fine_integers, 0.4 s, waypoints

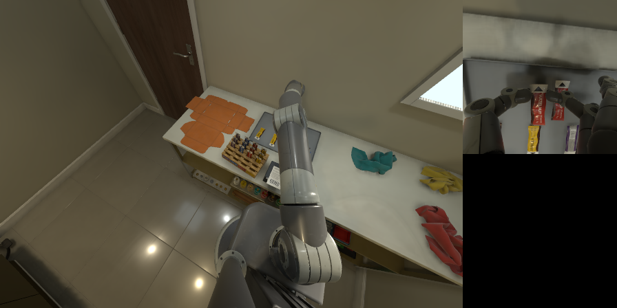R 819 159 837, 13 -4 -99, -3 -100 4, 23, tips 0 -27 157, 30 113 166, 0 20 160, -30 112 167. Base. Camera 1 184 1659, 45 21 -87, 41 -91 0
81906,15861,83700,30977,-397,1988,2344,0,-2655,15727,3035,11284,16567,0,2019,15974,-3034,11246,16701,0,0,0

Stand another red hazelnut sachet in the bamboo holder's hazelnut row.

78863,16686,91818,31737,-2872,3774,844,0,-2477,15703,3034,11245,16593,0,1857,15911,-3034,11752,16249,1,0,2
